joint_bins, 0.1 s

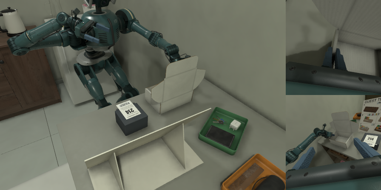R joints 72 97 -29 142 -86 47 40, 375 -233 334, 84 46 -29, 44 -89 -13, 110. L joints 76 1 -56 44 -139 61 21, 742 24 72, 65 -19 -73, -28 -96 1, 9. Torso joints 245. Base. Camera 1168 -772 681, -54 57 -62, 73 69 0

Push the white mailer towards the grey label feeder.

128 128 128 128 128 128 128 255 128 127 127 128 127 129 130 0 128 128 128 128
